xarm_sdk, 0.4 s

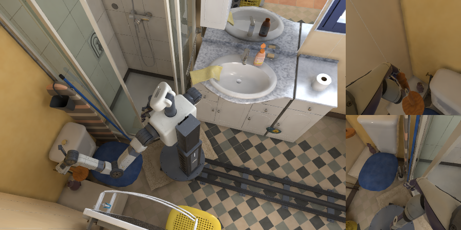R 293 85 805, -53 31 -79, 83 36 -42, 96, tips 15 -12 123, 21 106 124, 4 106 125, -13 107 122, -28 104 102. L 360 752 986, 40 1 -92, 3 -100 0, 16, tips 15 -33 123, 20 -64 125, 4 -63 125, -13 -59 122, -28 -61 109. Base. Camera -533 376 2524, 38 -25 -89, -67 -74 -8
right.set_servo_cartesian([292.5, 85.1, 804.8, -152.2, -26.5, 100.1])
right.set_gripper_position(850)
right.move_thumb(15.0, -12.0, 123.1)
right.move_index(21.1, 105.6, 124.2)
right.move_middle(4.0, 106.3, 125.3)
right.move_ring(-12.5, 106.7, 121.6)
right.move_little(-28.1, 104.4, 102.2)
left.set_servo_cartesian([359.8, 752.3, 985.8, -179.9, -23.3, 1.6])
left.set_gripper_position(141)
left.move_thumb(15.1, -32.9, 123.1)
left.move_index(20.3, -64.1, 124.9)
left.move_middle(3.9, -63.5, 124.9)
left.move_ring(-12.6, -59.3, 121.8)
left.move_little(-28.0, -61.0, 109.0)
base.move(0.0, 0.0, 0.0)

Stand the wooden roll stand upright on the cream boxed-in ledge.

right.set_servo_cartesian([292.4, 84.7, 805.0, -152.3, -26.5, 100.1])
right.move_thumb(14.9, -12.0, 123.1)
left.set_servo_cartesian([314.6, 785.6, 897.4, -179.9, -23.2, 3.0])
left.set_gripper_position(12)
left.move_thumb(19.0, -60.7, 110.9)
left.move_index(19.8, -45.7, 118.3)
left.move_middle(4.7, -54.0, 121.3)
base.move(-0.2, -0.1, 0.0)
